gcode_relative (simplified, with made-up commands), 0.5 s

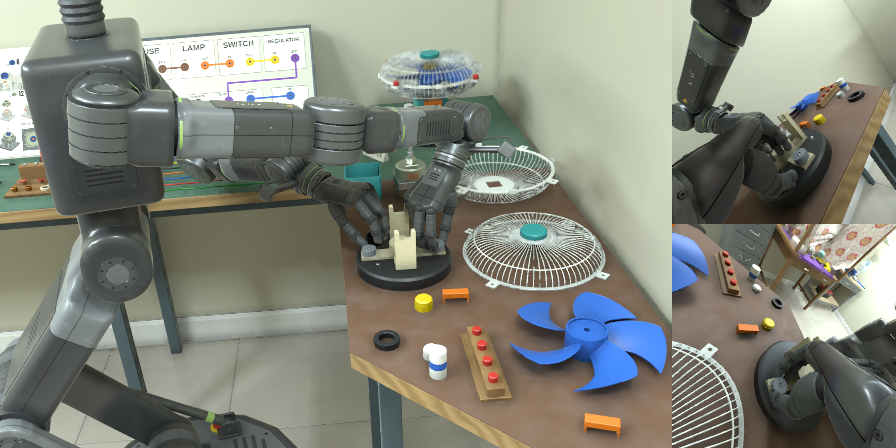R 528 -149 45, -1 0 -100, -86 -52 1, 18, tips 15 29 124, 25 61 125, 7 62 125, -10 43 55, -22 42 50. L 417 -101 50, 35 -45 -82, -51 65 -57, 29, tips 15 -25 124, 24 -69 125, 6 -69 126, -10 -40 66, -21 -39 60. Camera 110 -1194 688, 19 86 -47, 96 -26 -7

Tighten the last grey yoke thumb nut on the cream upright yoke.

T1 G91 G1 X0.7 Y-0.8 Z0.8 A0.0 B-0.1 C46.1 S27.1
T1 M100 (thumb) 0.8 -10.8 1.7
T1 M100 (index) 1.1 7.6 1.2
T1 M100 (middle) 0.3 7.0 1.0
T2 G91 G1 X-0.3 Y-0.1 Z0.1 A0.0 B0.0 C0.0 S45.1
